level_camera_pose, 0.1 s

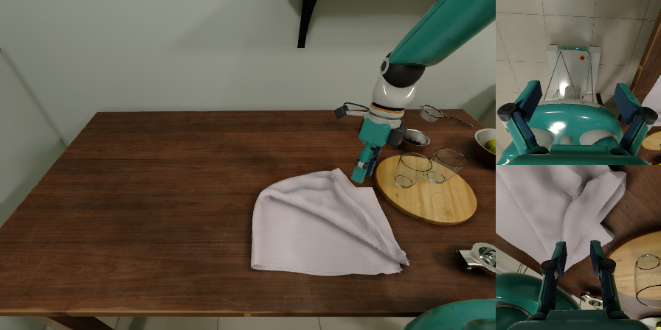R 265 415 405, -8 97 -22, 72 21 66, 34. L -81 275 -98, 0 100 0, 1 0 100, 96. Camera 506, -1 69 72, 100 1 0
R566604351492597478572521566034 L480569226500600500501500600096

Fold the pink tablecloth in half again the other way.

R565606359495599485553516584034
